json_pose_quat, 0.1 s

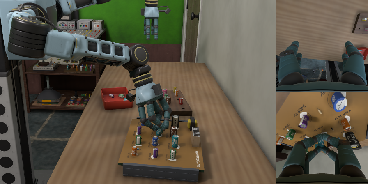R 498 -473 67, 33 -35 -87, 72 69 0, 0, tips 19 -4 127, 19 7 130, -19 5 129, -19 -7 130. L 543 178 232, 0 0 -100, 0 -100 0, 112, tips 19 66 131, 19 -66 131, -19 -66 131, -19 66 131. Base. Camera 359 -1288 480, 8 93 -35, 100 -8 2
{"right": {"position": [0.498, -0.473, 0.067], "rotation": [0.230, 0.380, 0.890, -0.100], "gripper": 0.000, "thumb": [0.019, -0.004, 0.127], "index": [0.019, 0.007, 0.130], "middle": [-0.019, 0.005, 0.129], "ring": [-0.019, -0.007, 0.130]}, "left": {"position": [0.543, 0.178, 0.232], "rotation": [0.000, -1.000, 0.000, 0.001], "gripper": 0.112, "thumb": [0.019, 0.066, 0.131], "index": [0.019, -0.066, 0.131], "middle": [-0.019, -0.066, 0.131], "ring": [-0.019, 0.066, 0.131]}, "base": [0.000, 0.000, 0.000]}

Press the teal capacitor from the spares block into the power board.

{"right": {"position": [0.494, -0.470, 0.066], "rotation": [0.228, 0.380, 0.891, -0.100], "thumb": [0.019, -0.006, 0.129], "index": [0.019, 0.002, 0.127], "middle": [-0.019, 0.002, 0.127], "ring": [-0.019, -0.002, 0.127]}, "left": {"position": [0.543, 0.177, 0.232]}}
